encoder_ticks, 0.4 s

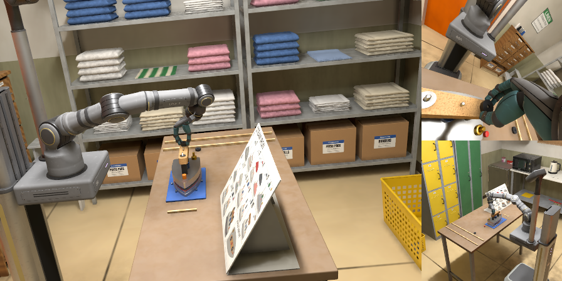R joints 23 67 62 50 -24 108 -124, 505 53 153, 0 0 -100, -84 55 0, 20, tips 13 22 104, 20 54 105, 6 55 105. Torso joints 578. Base. Camera 641 -1437 728, -2 93 -36, 100 -1 -9
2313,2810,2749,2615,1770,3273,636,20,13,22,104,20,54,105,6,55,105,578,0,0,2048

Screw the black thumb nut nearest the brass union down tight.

2518,2706,2778,2889,1894,2943,965,4,15,43,97,18,42,101,4,46,101,577,0,0,2048
